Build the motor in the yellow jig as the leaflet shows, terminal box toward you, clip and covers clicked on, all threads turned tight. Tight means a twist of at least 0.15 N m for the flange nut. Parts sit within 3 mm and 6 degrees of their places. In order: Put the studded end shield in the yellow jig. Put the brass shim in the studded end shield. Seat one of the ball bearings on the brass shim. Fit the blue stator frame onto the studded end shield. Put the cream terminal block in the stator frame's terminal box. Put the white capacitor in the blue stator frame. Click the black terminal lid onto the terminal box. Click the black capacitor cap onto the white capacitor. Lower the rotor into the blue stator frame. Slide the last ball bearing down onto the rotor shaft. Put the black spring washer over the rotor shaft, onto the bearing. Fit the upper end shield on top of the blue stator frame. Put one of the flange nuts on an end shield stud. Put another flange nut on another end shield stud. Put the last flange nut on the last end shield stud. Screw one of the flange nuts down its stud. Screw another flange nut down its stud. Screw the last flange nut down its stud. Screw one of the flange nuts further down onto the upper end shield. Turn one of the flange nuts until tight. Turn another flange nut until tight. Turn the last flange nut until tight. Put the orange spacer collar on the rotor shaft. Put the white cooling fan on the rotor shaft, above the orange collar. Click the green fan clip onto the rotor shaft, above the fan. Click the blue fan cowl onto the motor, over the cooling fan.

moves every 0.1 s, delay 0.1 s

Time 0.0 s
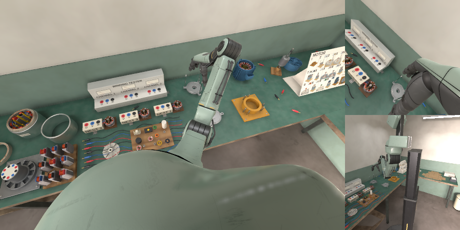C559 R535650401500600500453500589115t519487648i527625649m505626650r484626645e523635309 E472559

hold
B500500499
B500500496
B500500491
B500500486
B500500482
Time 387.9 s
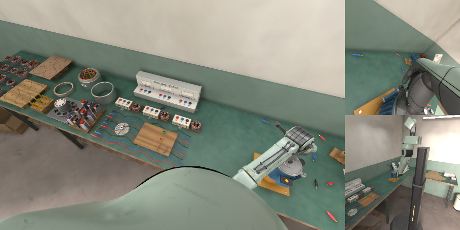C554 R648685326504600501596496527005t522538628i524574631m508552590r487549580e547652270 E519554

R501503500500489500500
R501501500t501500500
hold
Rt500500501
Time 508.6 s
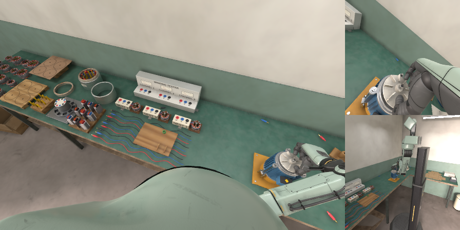C554 R643676309502600502536497593032t521521630i521591632m508553590r487548580e557649257 E519554

R507486498
R504492498500500501500
hold
hold
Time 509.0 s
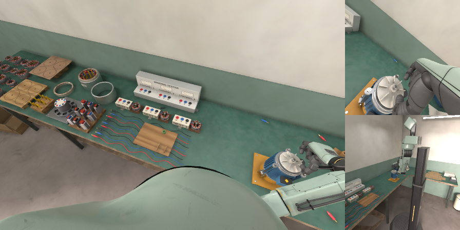C554 R645671308501600502536498593031t521521630i521591632m508553590r487548580e561647257 E519554

hold
R492493504t501504498i501496498
R482487508500499500500t501505498i501495498
R465490515
R450497522500498500500i500496500
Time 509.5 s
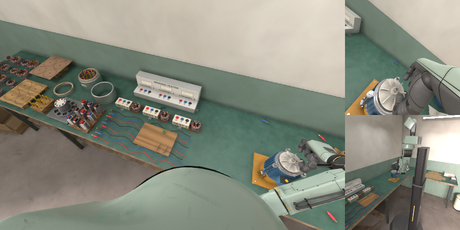C554 R641668310501600502535498594027t522524629i522588631m508553590r487548580e559648258 E519554

R442500525500497501500t500502500i500496500
R442500525t500504500
R443501525500498501500t499500500i500499500
R443501525500497501500t500502499i500497499m500500498r500501498
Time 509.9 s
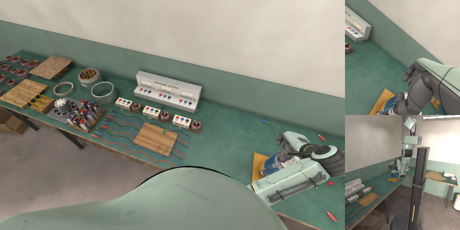C554 R618667320501600502533497594021t522528628i523583630m508553590r487548580e545655260 E519554

R442500525t500501500i500499500m501500500r500501500
R442500524500498501500t501500500i500499500
R443500524500497502500t500502500i500497499m500500499r500500499
R443500525501497502500t500500501i500500501m499500500r500499500
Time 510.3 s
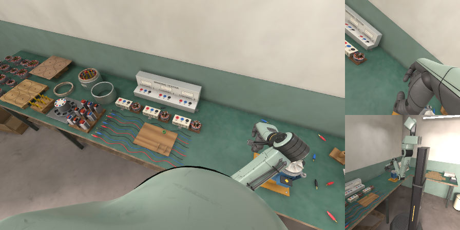C554 R592667331501600502530498595019t522529628i523582630m508553589r487549579e530661261 E519554

R443500525501498501500t500501500i500501500
R443501525500498501500m500500501
R443502525500497501500i500501500
R444506524501497501500
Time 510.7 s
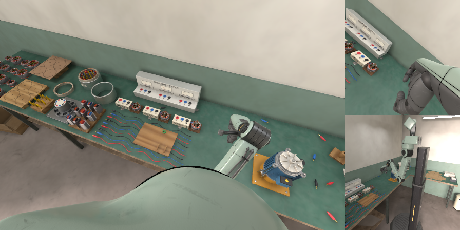C554 R567667342500600502526498596018t522530628i523582630m508553589r487548579e519663260 E519554

R447517523501498501500
R451527522501498501500
R453534520501498501500
R454537520501498501500
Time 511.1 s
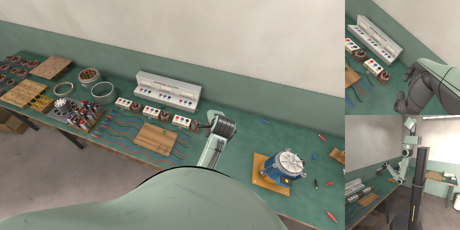C554 R544674353499600502523498597018t522530628i523582630m508553589r487548579e510665256 E519554

R455538520501498501500
R455538520501498501500
R455538520501498501500
R455538520501498501500
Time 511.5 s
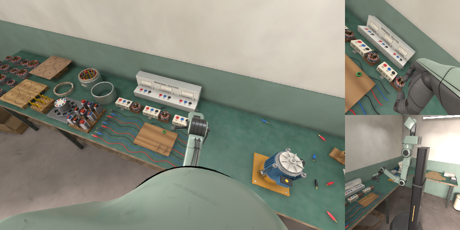C554 R523690362499600502520498598018t522530628i523582630m508553589r487548579e506665252 E519554

R455539520501498501500
R455539520501498501500
R455538520
R459535519501499501500
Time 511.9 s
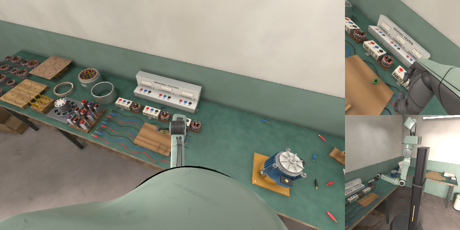C554 R503707370498600503517498598018t522530628i523582630m508553589r487548579e504665254 E519554

R471530513
R484524507500499501500
R495514503
hold
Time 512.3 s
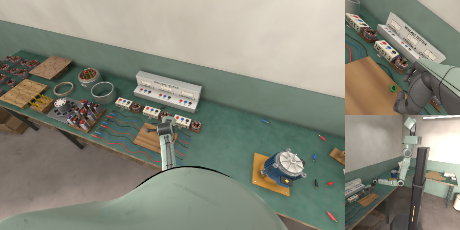C554 R490720376498600502516498599018t522530628i523582630m508553589r487548579e502664258 E519554

hold
R500500500
R499502501
R495510502
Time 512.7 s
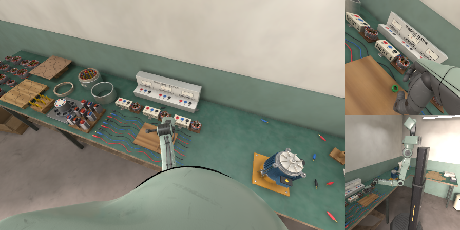C554 R489721376497600503516498599018t522530628i523582630m508553589r487548579e502664259 E519554

R492518502501500500500
R494520501
R498516501
R500508501
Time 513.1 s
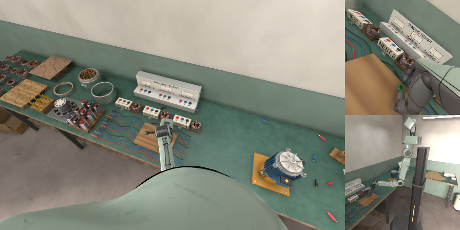C554 R487728377497600503516497599018t522530628i523582630m508553589r487548579e501664260 E519554

R500502500
Rt500500501
hold
Rt500501501i500499500
R501502499t500504500i500495500
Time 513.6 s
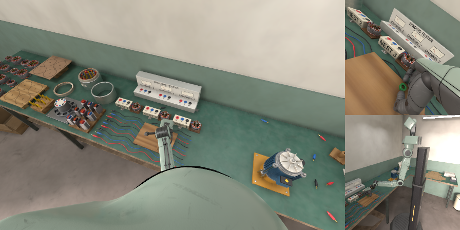C554 R486729377497600504516497599018t522530628i523582630m508553589r487548579e501664260 E519554

R501503499499500500500t500505500
Ri501495500
Ri501496501
Ri501496501
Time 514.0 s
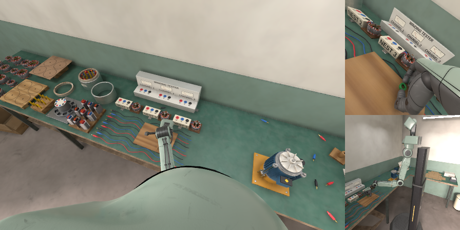C554 R487730377497600503516498599011t522535628i524577630m508553589r487548579e501664260 E519554

Rt500502501i500496501
Rt500503500i500495500
Rt500500499i500499500
Rt500501499i500498499m500500497r500501497
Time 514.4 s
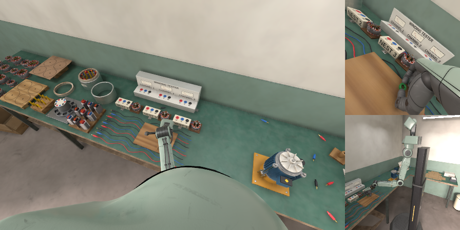C554 R487729377497600503516497599008t522536629i524573631m508553589r487548579e501664260 E519554

Rm500500496r500500496
Rt500503499i500497499
Rm500500496r500500497
Rm500500496r500500497
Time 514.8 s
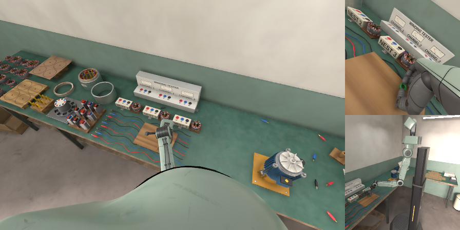C554 R487730377497600503516497599007t522537628i524573630m508553586r487548576e501664260 E519554

hold
R501501499t500502500m500500496r500501497
hold
hold
